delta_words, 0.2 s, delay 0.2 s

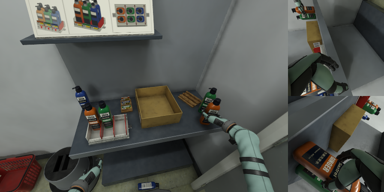R 404 510 423, 31 28 91, -95 0 33, 59, tips 14 6 105, 18 77 105, 4 78 105. L -246 624 175, -48 65 59, -76 3 -65, 45, tips 13 -10 104, 17 -68 106, 3 -68 105. Base. Head -11 38. Camera 1434, 1 67 74, 100 -1 0

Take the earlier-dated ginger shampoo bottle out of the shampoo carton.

R left 18 up 10 near 34 tipright 1 open 5t499495500i499500500m499500500 L right 0 close 1t500500500i500500500m500500500 B500500500
